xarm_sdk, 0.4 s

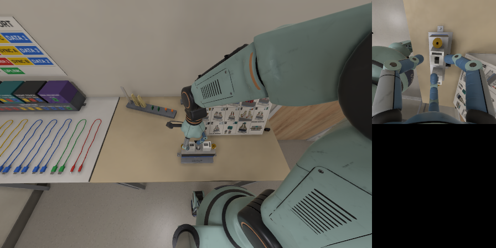R 270 185 182, -14 3 -99, 85 -50 -14, 48, tips 0 -33 146, 28 16 146, -27 16 147. Base. Head 0 58. Camera 38 209 706, 53 0 -85, 0 -100 0
arm.set_servo_cartesian([269.9, 185.0, 182.1, -171.9, 2.4, 60.0])
arm.set_gripper_position(289)
arm.move_thumb(0.0, -32.6, 146.4)
arm.move_index(27.9, 16.4, 146.2)
arm.move_middle(-27.4, 15.8, 146.7)
base.move(0.0, 0.0, 0.0)
head.move(-0.1, 58.0)

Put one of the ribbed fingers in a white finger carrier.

arm.set_servo_cartesian([269.5, 185.9, 181.9, -172.0, 2.5, 60.0])
arm.set_gripper_position(291)
arm.move_thumb(0.0, -32.7, 146.4)
arm.move_index(27.7, 16.5, 146.2)
arm.move_middle(-27.7, 16.0, 146.8)
base.move(-1.8, 19.8, 0.0)
